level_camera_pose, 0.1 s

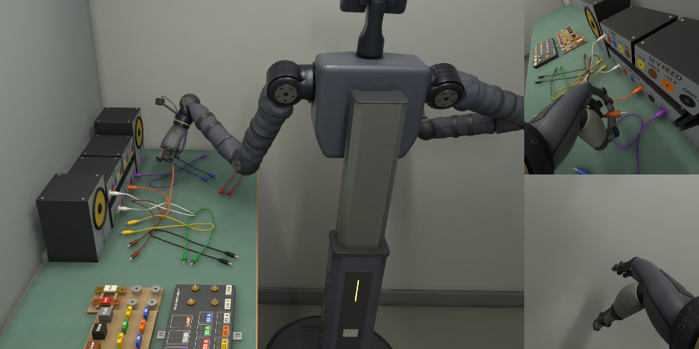R 548 727 1755, -1 71 71, -1 -71 71, 96, tips 15 -12 123, 21 106 124, 4 106 125, -13 107 122, -28 104 102. L -333 823 1587, -32 94 13, 17 -8 98, 1, tips 16 -35 106, 22 -56 107, 7 -45 63, -10 -43 56, -22 -42 51. Base. Camera 929, 1 48 88, 100 -2 0
R637682689499571571499429571096t500500500i500500500m500500500r500500500l500500500 L417706647468594513517492598001t500500500i500500500m500500500r500500500l500500500 B500500500

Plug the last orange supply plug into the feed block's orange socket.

L409704649467594507498491600000t504485491i500513491m500500501r499500500l501501501
